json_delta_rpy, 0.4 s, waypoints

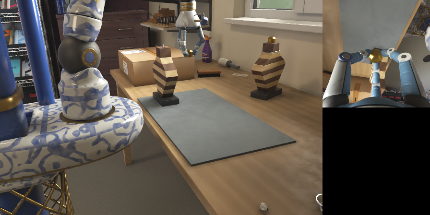R 463 173 248, 0 -1 -100, -96 29 0, 25, tips 0 -22 146, 18 10 146, -17 9 146. Base. Camera 28 -791 431, 29 89 -36, 94 -33 -4

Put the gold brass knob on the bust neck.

{"arm": {"position": {"x": -28.5, "y": 99.5, "z": 47.1}, "rotation": {"roll": 0.1, "pitch": 0.4, "yaw": 27.4}, "grip": 0.07, "thumb": {"thumb_x": 0.0, "thumb_y": 13.7, "thumb_z": -6.2}, "index": {"index_x": -19.3, "index_y": -11.0, "index_z": -11.0}, "middle": {"middle_x": 18.5, "middle_y": -10.9, "middle_z": -10.8}}, "base": {"forward": 0.0, "left": -0.2, "turn_left": 0.0}}
